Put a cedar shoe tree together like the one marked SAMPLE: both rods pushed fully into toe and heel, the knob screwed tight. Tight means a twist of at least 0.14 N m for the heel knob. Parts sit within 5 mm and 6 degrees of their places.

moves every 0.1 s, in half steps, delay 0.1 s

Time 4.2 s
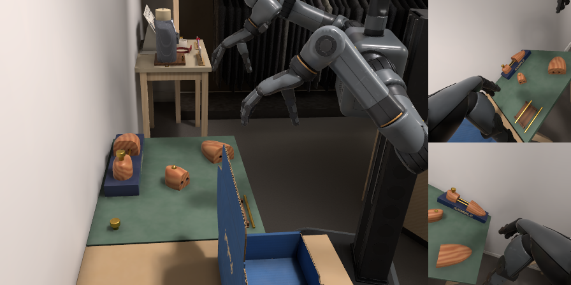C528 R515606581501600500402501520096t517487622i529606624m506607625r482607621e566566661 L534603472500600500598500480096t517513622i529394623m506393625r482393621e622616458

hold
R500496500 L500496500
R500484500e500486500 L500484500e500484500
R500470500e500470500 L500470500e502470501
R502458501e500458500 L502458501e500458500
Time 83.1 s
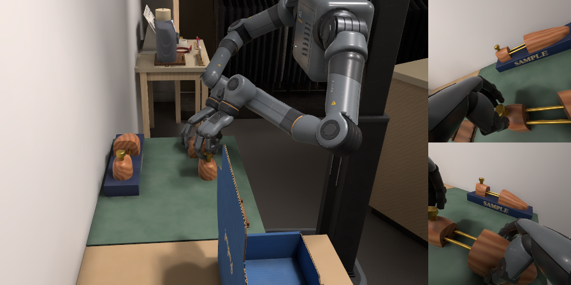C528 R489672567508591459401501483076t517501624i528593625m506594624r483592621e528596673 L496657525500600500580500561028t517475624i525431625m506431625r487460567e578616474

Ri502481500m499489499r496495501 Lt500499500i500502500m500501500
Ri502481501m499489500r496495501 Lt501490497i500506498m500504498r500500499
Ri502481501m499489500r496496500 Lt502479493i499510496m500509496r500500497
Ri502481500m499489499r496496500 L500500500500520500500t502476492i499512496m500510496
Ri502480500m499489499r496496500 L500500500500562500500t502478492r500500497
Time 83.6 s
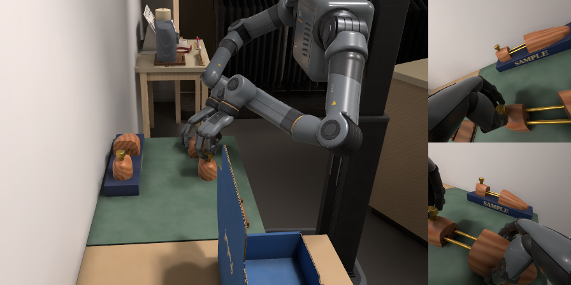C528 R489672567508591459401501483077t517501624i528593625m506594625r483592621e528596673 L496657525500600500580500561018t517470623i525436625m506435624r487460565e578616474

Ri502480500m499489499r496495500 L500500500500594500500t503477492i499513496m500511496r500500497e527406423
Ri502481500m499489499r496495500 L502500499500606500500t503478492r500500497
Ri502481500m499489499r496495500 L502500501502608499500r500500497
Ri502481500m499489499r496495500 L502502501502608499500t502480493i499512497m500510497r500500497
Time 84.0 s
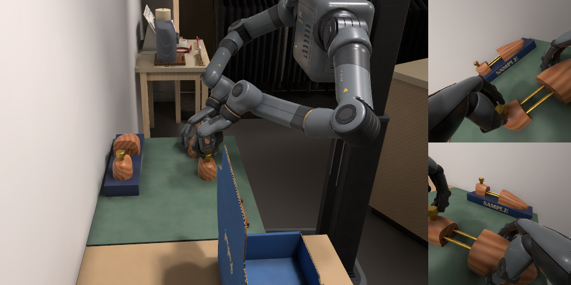C528 R489672567508591459401501484076t517501624i528593625m506594625r483592621e528596673 L496657525500600499600500504017t517469623i525436624m506435624r487460561e583599461

Ri502481500m499489499r496495501 L500500500502600499500i499511497m500509497
Ri502481500m499489499r496495501 L500500500502584499500t503481494i499510497r500499498
Ri502481500m499489499r496495500 L498502499502572501500t503482494i499509497m500508497
Ri502481501m499489500r496496500 L499502498502566501500t502484495i499508498m500506498r500499499
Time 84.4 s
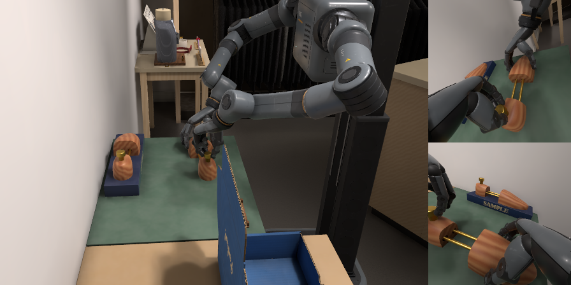C528 R489672567508591459401501484076t517501624i528593625m506594624r483592621e528596673 L497657525501600499577499436017t516470623i525437625m506436624r487459558e576576454

Ri502481501m499489500r496496500 L499500498501566498500r500499499
Ri502480500m499489499r496495500 L498502499501566498500r500499499
Ri502480500m499489499r496495500 L500502500501570498500t501485496r500499499
Ri502480500m499489499r496495501 L500500500501586498500m500505498
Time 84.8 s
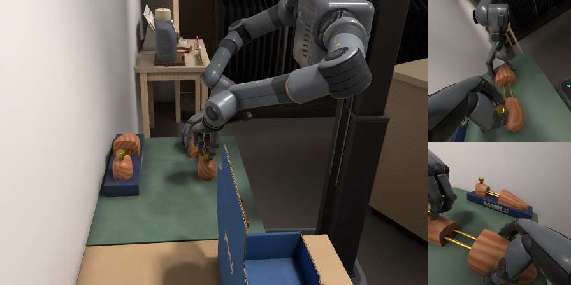C528 R489672567508591459401501484077t517501624i528593625m506594625r483593621e528596673 L496657524500600499538499407017t517470623i525437625m506436624r487458557e567569455

Ri502481500m499489499r496495501 L499502502501602498500i499507498
Ri502480500m499489499r496495500 L499502502501608498500t501486496
Ri502481500m499489499r496496500 L501500502499608498500
Ri502481500m499489499r496496500 L501500504499608498500e423530550
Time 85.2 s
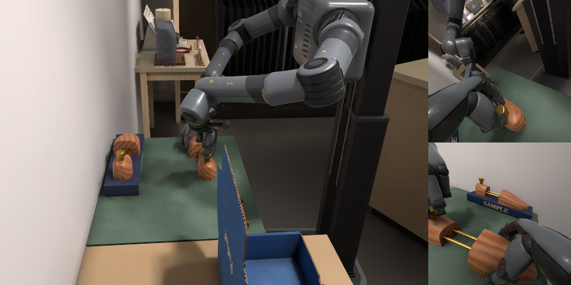C528 R489672567508591459401501484076t517501624i528593625m506594624r483592621e528596673 L496657524499600500468500405017t517471624i525437625m506436624r486457556e555577460

Ri502481500r496495500 L499502504499608498500t501486496m500504498
Ri502481500r496495500 L499502502499606498500
Ri502481501m499489500r496495500 L499502502498608499500
Ri502481501m499489500r496495501 L499502504498610499500e449502545
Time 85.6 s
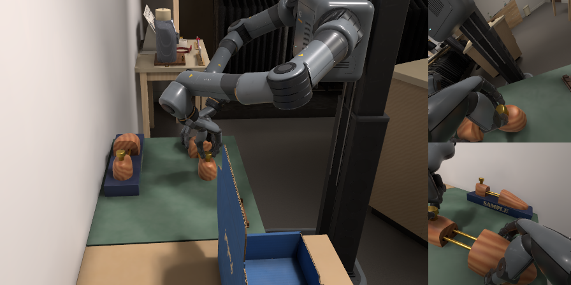C528 R489672567508591459401501484076t517501624i528593625m506594624r483592621e528596673 L496657524500600501410500456018t517470624i525437625m506436624r486457556e541582470

Ri502481500m499489499r496495501 L499500504498598499500t501485495m500505498e455492539
Ri502480500m499489499r496495501 L499500502496558499500t501484495i499508497m500506498
Ri502480500m499489499r496496500 L501500502498520499500
Ri502481500m499489499r496496500 Lt501483495i499510497m500507498
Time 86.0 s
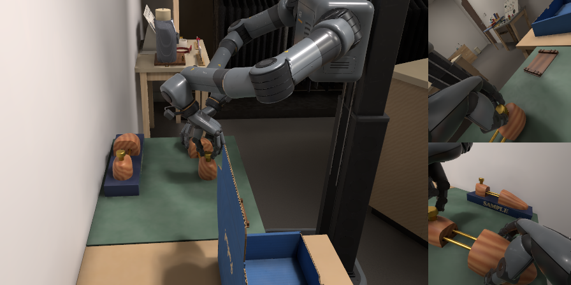C528 R489672567508591458401501484076t517501624i528593625m506594625r483592621e528596673 L496657524500600501402500520017t517470623i525436625m506436624r486457556e533581477

Rt502535497i502481500m499489499r496496500 Lt501482494m500508497
Ri502481500m499489499r496495500 Lt501480494i499511497
Ri502481500m499489499r496495500 Lt501486496i499508498m500506498
Ri502481500m499489499r496495500 L500502500498502501500t500496499i500502499m500502499
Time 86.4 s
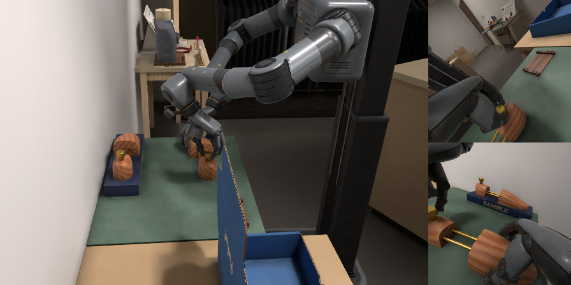C528 R489672567508591459401501484076t517501624i528593625m506594624r483592621e528596673 L496657524500600500402500521017t517469623i525436625m506436624r486457556e533582478

Ri502481500m499489499r496495500 L500502500499500502500t500501500i500499500m500499500
Ri502481501m499489500r496495501 L500500500500488500500t500501500i500499500m500498500
Ri502481501m499489500r496495501 L500500500500470500500t500502500i500498500m500498500
Ri502481500m499489499r496495501 L500500500500438500500t500502500i500498500m500498500e518496480
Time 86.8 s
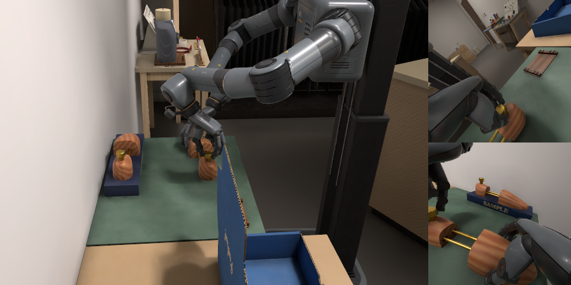C528 R489672567508591459401501484077t517501624i528593625m506594625r483592621e528596673 L496657525500600500401500515021t517472624i525434625m506434624r486457556e533582477

Ri502480500m499489499r496496500 L500500500500410500500t500505500i500495500m500496500r500501502
Ri502480500m499489499r496496500 L501500498500398500500m500497500r500501505
Ri502481500m499489499r496496500 L503500497500396500500r500501505e554484451
Ri502481500m499489499r496495500 L502498499502396501500r500501505
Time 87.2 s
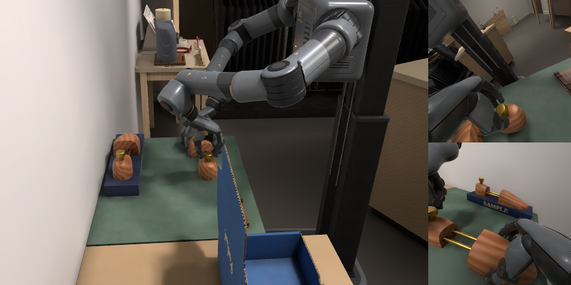C528 R489672567508591459401501484076t517501624i528593625m506594625r483592621e528596673 L496657525500600499413500452030t517476624i526430625m506430624r487458560e539581471

Ri502481500m499489499r496495500 L500498500502394501500r500501505
Ri502481500m499489499r496495500 L500500500500396500500i500501500r500501504
Ri502481500m499489499r496495500 L501500498500396500500r500501503e568460460
Ri502481500m499489499r496495500 L501500498501398502500
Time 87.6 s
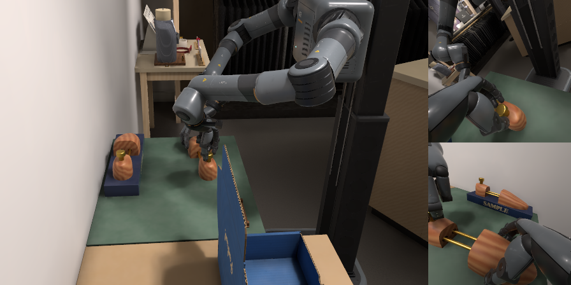C528 R489672567508591459401501484076t517501624i528593625m506594624r483592621e528596673 L496657525501600499472499404030t517477623i526429625m506430624r487460565e553576461

Ri502481501m499489500r496495501 L501500498501400502500r500500501
Ri502481501m499489500r496495501 L502500501499414502500
Ri502481500m499489499r496495501 L501498502501426502500
Ri502480500m499489499r496496500 L501498504501434502500e549516490
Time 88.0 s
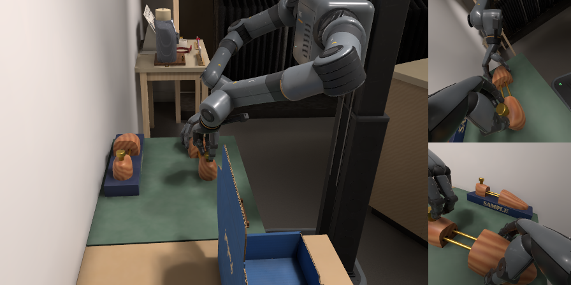C528 R489672567508591459401501484077t517501624i528593625m506594625r483593621e528596673 L496657524501600499540498408030t517477623i526430625m506430624r487460567e565568455

Ri502480500m499489499r496496500 L503500505501432502500e556550494
Ri503481500m499489499r496496500 L503502503499430502500
Ri503481500m499489499r496495500 L501500502499428502500
Ri503481500m499489499r496495500 L499500502499414502500
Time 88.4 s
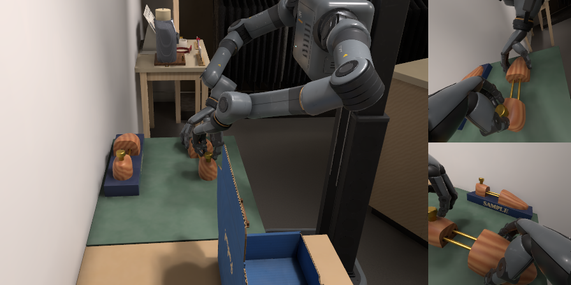C528 R489672567508591459401501484076t517501624i528593625m506594625r483593621e528596673 L497657525502600499580498440030t517477623i526430625m506430624r487460567e575575454

Ri503481500m499489499r496495500 L498500501499402502500
Ri503481501m499489500r496495500 L498498499499396504500
Ri503481501m499489500r496495501 L498498499497394503500
Ri503481500m499489499r496495501 L498498501498394501500
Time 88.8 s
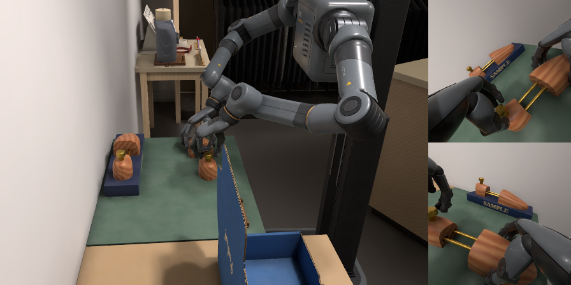C528 R489672567508591459401501484077t517501624i528593625m506594625r483592621e528596673 L497657525501600501600499508030t517477623i526430625m506430624r487460567e583596459

Ri503480500m499489499r496495501 L499498502498402501500e466596580
Ri503480500m499489499r495496500 L499498502496440501500
Ri503481500m499489499r495496500 L499500502496478499500
Ri503481500m499489499r495496500
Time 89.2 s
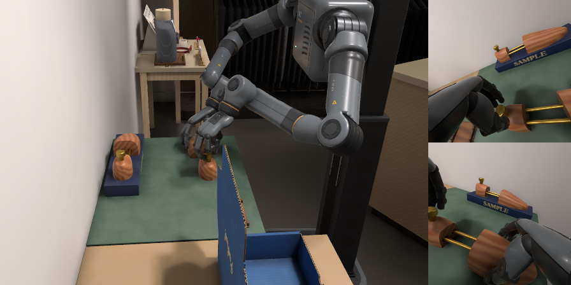C528 R489672567508591458401501484076t517501624i528593625m506594625r483593621e528596673 L496657525500600500580500560030t517477623i526430625m506430624r487460567e579615474

Ri503481500m499489499r496495500 L502500499500500500500
Ri503481501m499489500r496495500
Ri503481501m499489500r496495500
Ri503481500m499489499r496495501 Lt500497500i500504500m500502500
Ri503480500m499489499r496495501 Lt500495500i499506499m500504500
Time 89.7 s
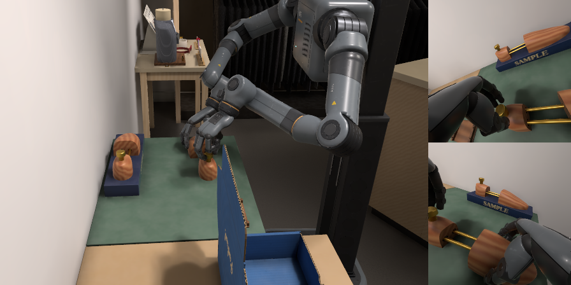C528 R489672567508591459401501484077t517501624i528593625m506594625r483593621e528596673 L496657525500600500580500561030t517477623i526430625m506430624r487460567e578616474

Ri503480500m499489499r496495500 Li499506499m500504500
Ri503481500m499489499r495496500 Lt500496500i500504500m500504500
Ri503481500m499489499r495496500 Lt500496500i500499500m500504500
Ri503481500m499489499r496495500 Lt500496499i500502500m500501500
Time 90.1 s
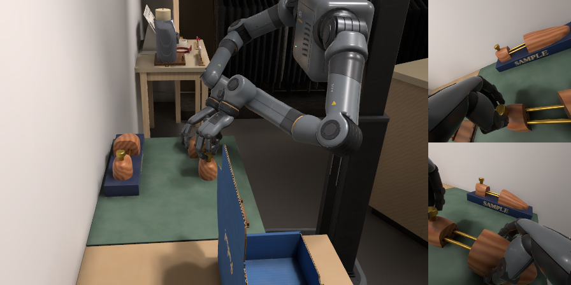C528 R489672567508591459401501484076t517501624i528593625m506594625r483593621e528596673 L496657525500600500580500560021t517472624i525435625m506435624r487460567e578616474

Ri503481501m499489500r496495500 L500500500500508500500t501485496i499507498m500506498r500500497
Ri503481501m499489500r496495500 L500502500500544500500t502479493i499511497m500509496
Ri503481500m499489499r496495501 L498502499500584500500t502482494r500500497
Ri503480500m499489499r496495501 L500500500500604500500t502481494i499512497m500511496r500500497e523392421
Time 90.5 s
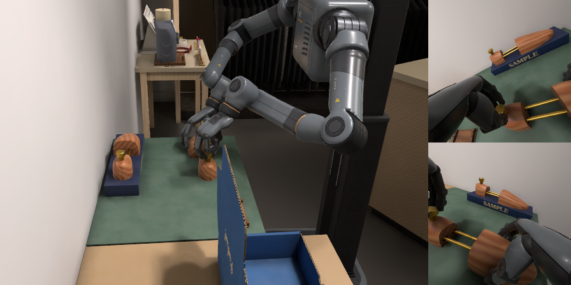C528 R489672567508591458401501484077t517501624i528593625m506594625r483592621e528596673 L496657525500600499591500541017t517469623i525436625m506436624r487460564e580613471

Ri503480500m499489499r496495501 L500500500502608499500t502479493i499513496r500500497
Ri503481500m499489499r495495500 L500502500502606499500t502477491m500512495r500500497
Ri503481500m499489499r495496500 L502502501502604499500t503477492r500500497
Rt503535497i503481500m499489499r495496500 L500502500502592501500t503479493i499511496m500510496
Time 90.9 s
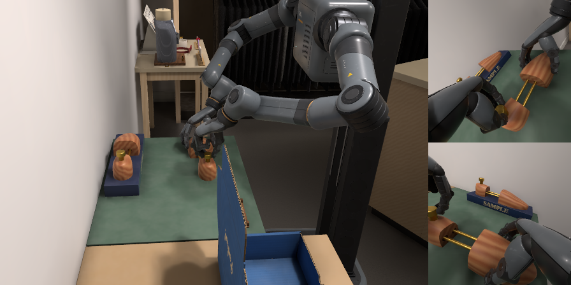C528 R489672567508591459401501484076t517501624i528593625m506594625r483593621e528596673 L497657525501600499593499463016t516470623i525437624m506436624r487460561e582589457

Ri503481501m499489500r495495500 L498502499502576501500t503480494i499510497r500499497
Ri503481501m499489500r495495500 L499500498502570499500t502481494i499509497m500508497
Ri503481500m499489499r495495500 L499502498501566498500t502482494i499508497
Ri503480500m499489499r495495501 L499502498500566500500t502483495m500507498r500499499
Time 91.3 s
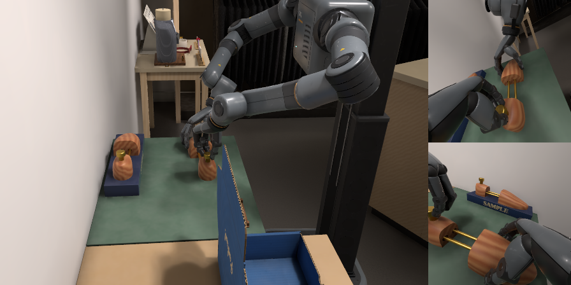C528 R489672567508591459401501484077t517501624i528593625m506594625r483593621e528596673 L497657525500600499558499418017t517470623i525437624m506436624r487459557e572571454

Ri503480500m499489499r495495501 L500502500501568498500r500498499
Ri503481500m499489499r495495501 L500502500501580498500t501482494i499510497m500508497
Ri503481500m499489499r495496500 L500500500501596498500t501481494
Ri503481500m499489499r495496500 L499500502501606496500
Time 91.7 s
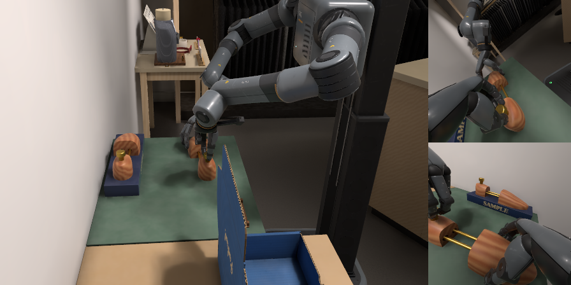C528 R489672567508591459401501484076t517501624i528593625m506594625r483593621e528596673 L496657524499600499505499400017t517470623i525437624m506436624r486457556e563571456

Ri503481501m499489500r495496500 L499500502501608496500
Ri503481501m499489500r495495500 L499500504501608498500
Ri503481501m499489500r495495500 L499502504499608498500e426524551
Ri503480500m499489499r495495500 L499502504499608498500
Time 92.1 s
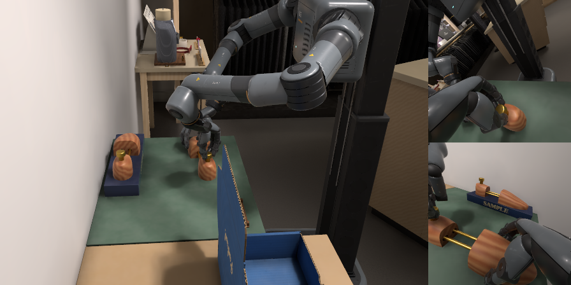C528 R489672567508591459401501484077t517501624i528593625m506594625r483593621e528596673 L496657524499600500433500426017t517470623i525437624m506436624r486457556e549580464

Ri503480500m499489499r495495501 L499502504498608499500
Ri503480500m499489499r495495501 L501502504498608499500
Ri503481500m499489499r495495501 L499502502498606499500e454498541
Ri503481500m499489499r495496500 L499500502498576499500
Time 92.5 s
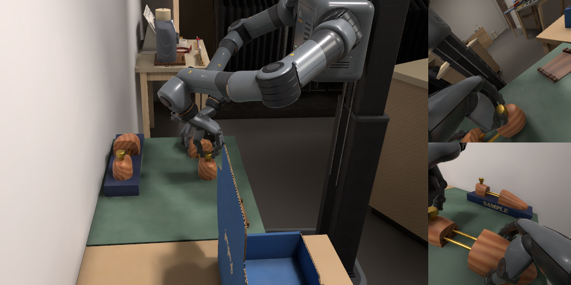C528 R489672567508591459401501484076t517501624i528593625m506594625r483593621e528596673 L496657524500600501400500497017t517470623i525437624m506436624r486457556e537583474

Ri503481500m499489499r495496500 L499500504498534499500e483492514
Ri503481500m499489499r495496500
Ri503481500m499489499r495495500
Ri503481501m499489500r495495500 Lt501484495i499509497
